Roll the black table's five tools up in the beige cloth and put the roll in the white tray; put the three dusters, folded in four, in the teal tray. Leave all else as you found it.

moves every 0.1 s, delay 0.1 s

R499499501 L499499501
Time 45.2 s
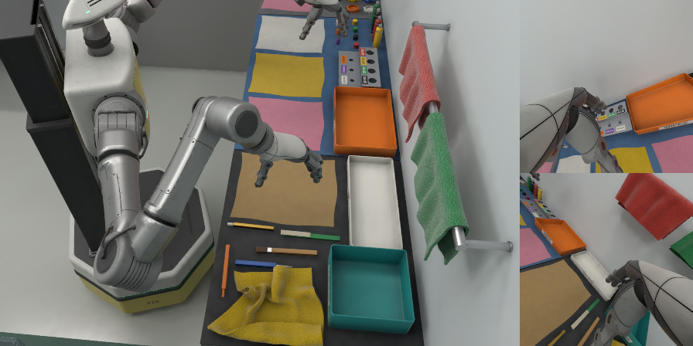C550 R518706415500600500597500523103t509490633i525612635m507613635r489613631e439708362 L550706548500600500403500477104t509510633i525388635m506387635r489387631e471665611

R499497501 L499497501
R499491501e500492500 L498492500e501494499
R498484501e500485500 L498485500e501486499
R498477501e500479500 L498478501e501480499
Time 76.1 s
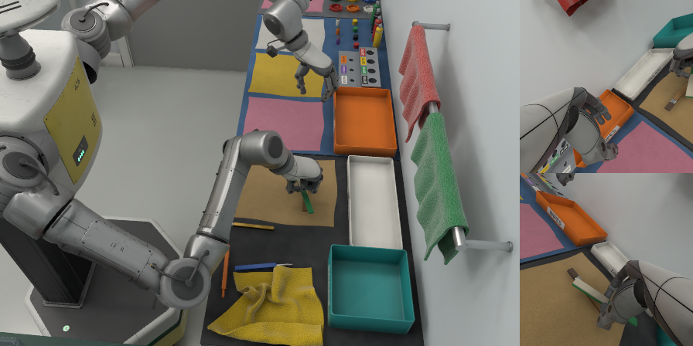C550 R531751441500600500599500515001t518539622i519565623m507548570r489546561e462731365 L541724504500600500406500535044t514480634i525419635m506419635r489418631e458663576

R498501512500517499500
R498502512499515499500e505501524
R497504512499513500500e504500522
R498508510500509500500
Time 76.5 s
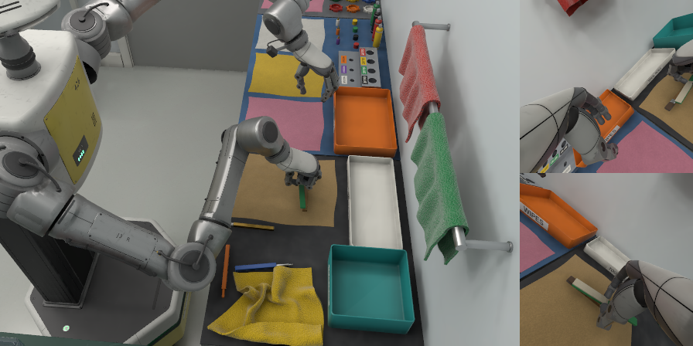C550 R530753447500600500600500493001t518539623i519565623m507548570r489546561e464732375 L541724504500600500406500535044t514480634i525419635m506419635r489418631e458663576

R499511507500505500500
R499512504
R499510502
R499506500
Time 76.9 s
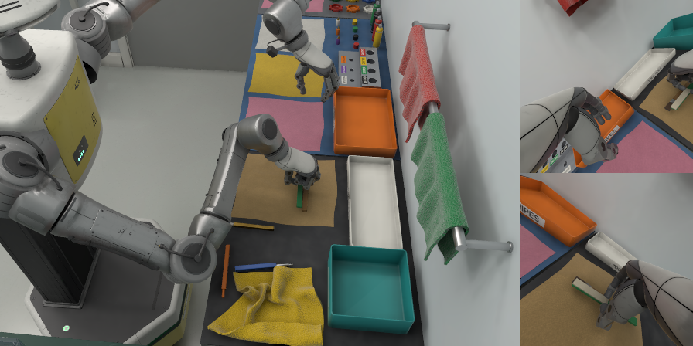C550 R530757449500600500599500488001t518539623i519565623m507548570r489546561e463734378 L541724504500600500406500535044t514480634i525419635m506419635r489418631e458663576

R499502499
hold
hold
hold
R499499500500501500500t500503499i500497499
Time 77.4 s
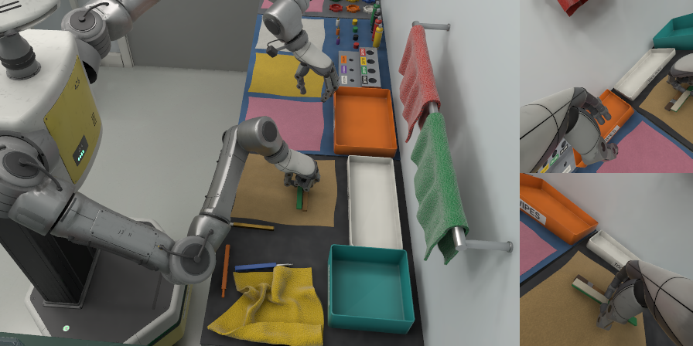C550 R530758449500600500599500488001t518539623i519565623m507548570r489546561e463734378 L541724504500600500406500535044t514480634i525419635m506419635r489418631e458663576

Rt500501500i500499500
Rt500499500i500501500
Rt500499500
Rt500499500i500501500
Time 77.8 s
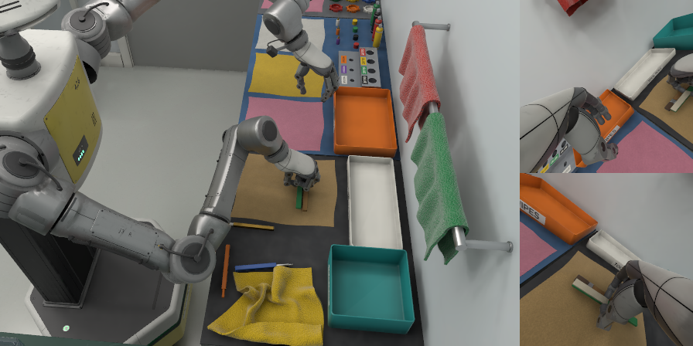C550 R530758449500600500599500487003t517537623i519566624m507548570r489546561e463735378 L541724504500600500406500535044t514480634i525419635m506419635r489418631e458663576

Rt500499500i500501500
Rt499496499i499504499
Ri500504499
Rt500496500i500502500m500499504r500499504
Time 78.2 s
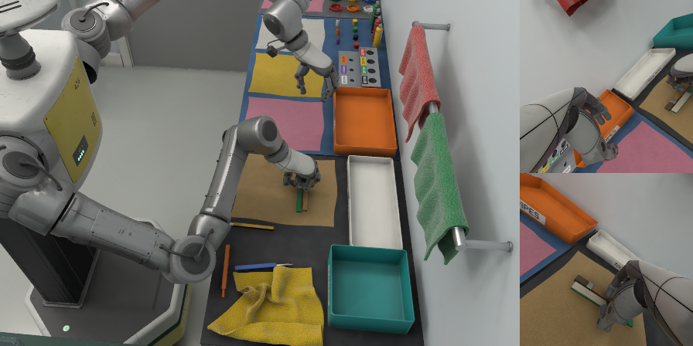C550 R530758449500600500599500487008t517534622i518569623m507548570r489546561e463734378 L541724504500600500406500535044t514480634i525419635m506419635r489418631e458663576

Ri500499500m500500506r500499506
Rt500499500m500500507r500498507
Ri500499500m500500506r500499505
Rm500499504r500499504
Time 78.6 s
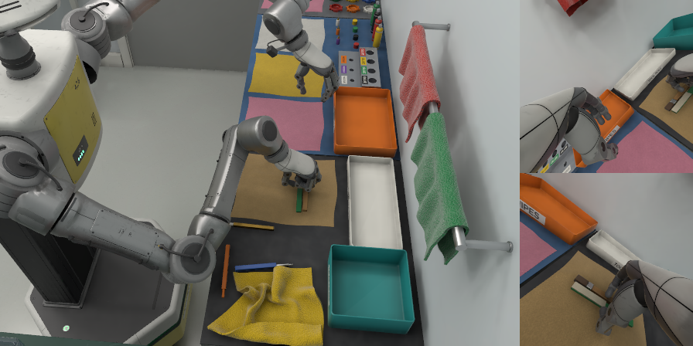C550 R530758449500600500599500488009t517532622i518569623m507547577r489544569e463734378 L541724504500600500406500535044t514480634i525419635m506419635r489418631e458663576

Rm500500502
R499499499m500500502
R499498499
R499495499
R498490499500499500500
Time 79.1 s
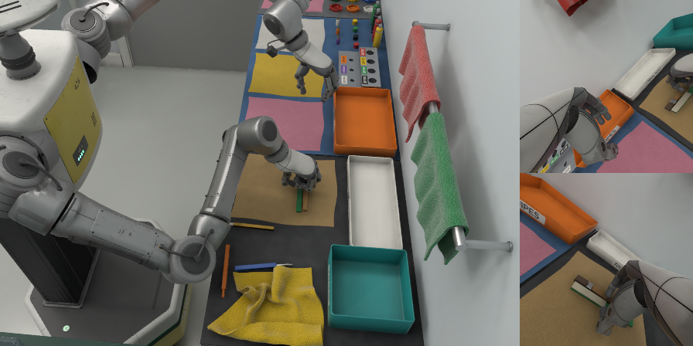C550 R530758449500600500599500487009t517532622i518569623m507547580r489543571e463734378 L541724504500600500406500535044t514480634i525419635m506419635r489418631e458663576

R497485498500498500500
R495485495500494500500
R492488492500490500500
R490493489500486500500
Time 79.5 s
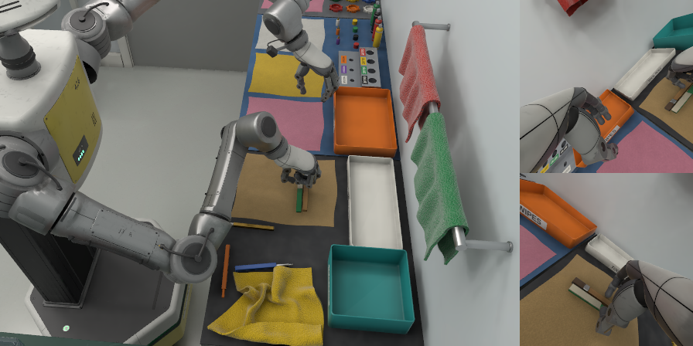C550 R529753448500600499600500494009t517532622i518569623m507547580r489543571e463733375 L541724504500600500406500535044t514480634i525419635m506419635r489418631e458663576

R488497488500484500500
R487498487500483500500e494498471
R487499487500482500500e494497470
R487499487501482501500
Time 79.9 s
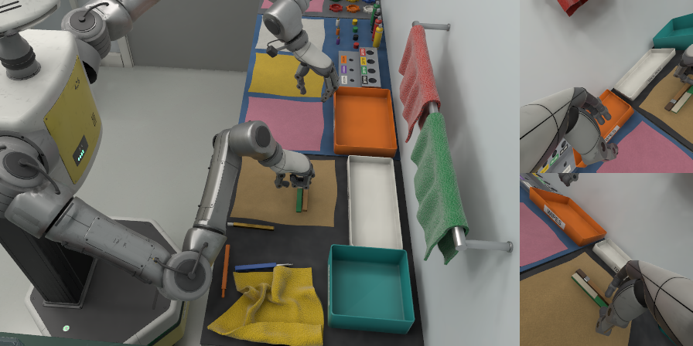C550 R524752443501600499598499517009t517532622i518569623m507547580r489543571e461732363 L541724504500600500406500535044t514480634i525419635m506419635r489418631e458663576

R487499487501482501500
R487498488500482501500
R486499487500483500500
R487499487501483500500
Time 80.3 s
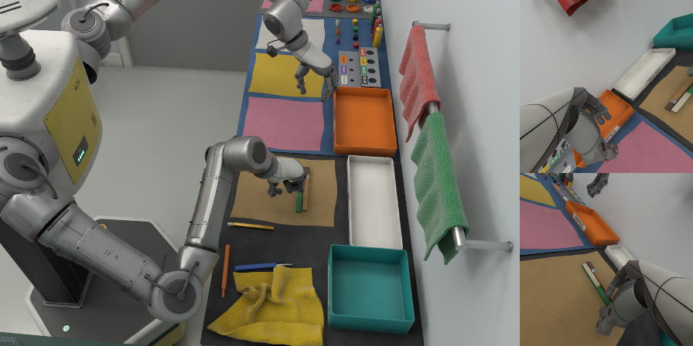C550 R519751439501600499590499543009t517532622i518569623m507547580r489543571e457731352 L541724504500600500406500535044t514480634i525419635m506419635r489418631e458663576

R487499487501482501500
R487498487500482501500
R487499487500483501500
R487499488500483501500
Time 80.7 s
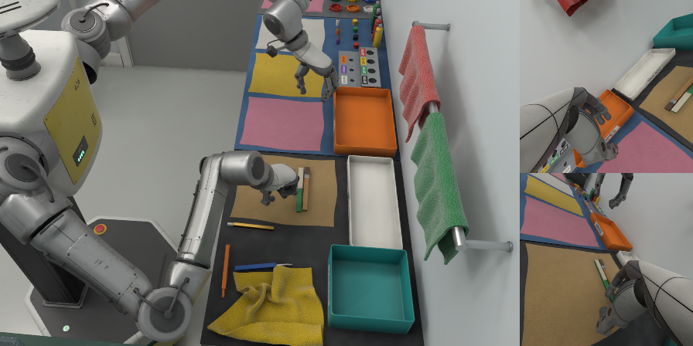C550 R513751433501600499576500565009t517532622i518569623m507547580r489543571e453728342 L541724504500600500406500535044t514480634i525419635m506419635r489418631e458663576

R487499488501482500500
R487499487501482500500
R488499486500483501500
R488498487500483501500
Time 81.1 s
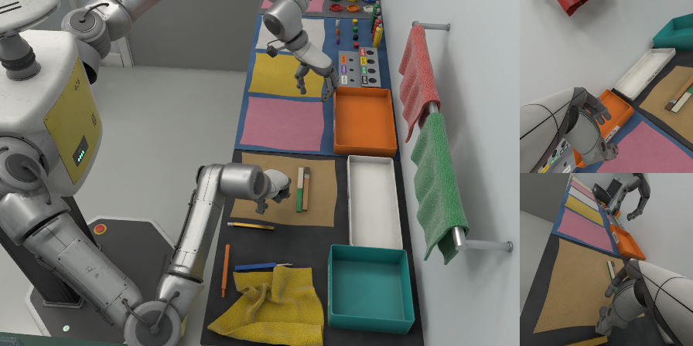C550 R509751429501600500560499580009t517532622i518569623m507547580r489543571e451725335 L541724504500600500406500535044t514480634i525419635m506419635r489418631e458663576

R487498488500482501500
R487498488500482501500
R487499487500482501500
R487500488500483500500
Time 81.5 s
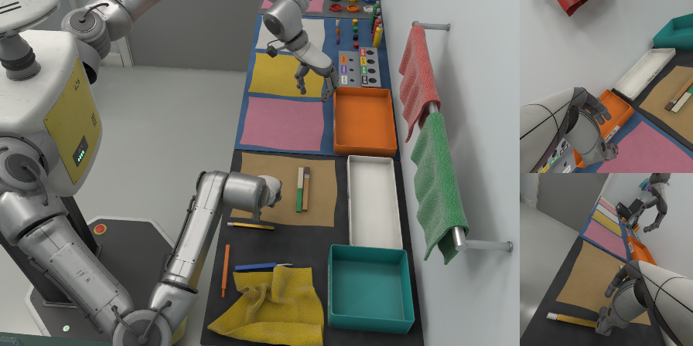C550 R503751423501600500534500594009t517532622i518569623m507547580r489543571e448718327 L541724504500600500406500535044t514480634i525419635m506419635r489418631e458663576

R488502488500485501500
R490506489500488501500
R493510492500492501500
R496510495
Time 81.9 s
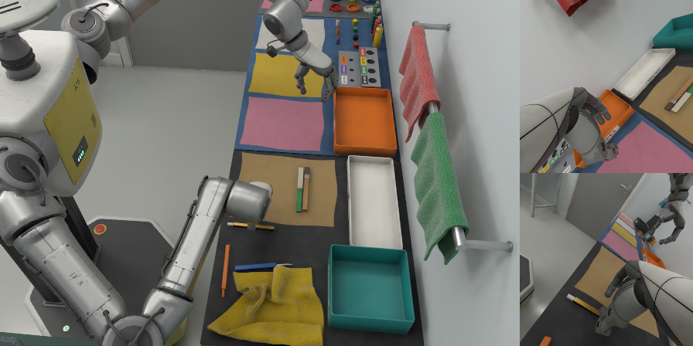C550 R498753419501600500514500599009t517532622i518569623m507547580r489543571e445717324 L541724504500600500406500535044t514480634i525419635m506419635r489418631e458663576

R498507497
R499504498
hold
hold
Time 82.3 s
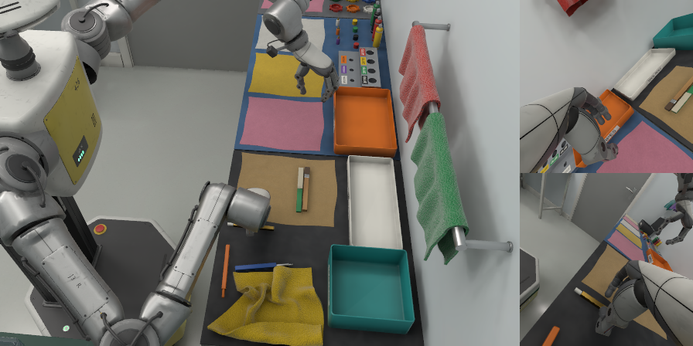C550 R498756418500600500513500599009t517532622i518569623m507547580r489543571e445718324 L541724504500600500406500535044t514480634i525419635m506419635r489418631e458663576

hold
R499501500
R499503500
R498506499
R498509499
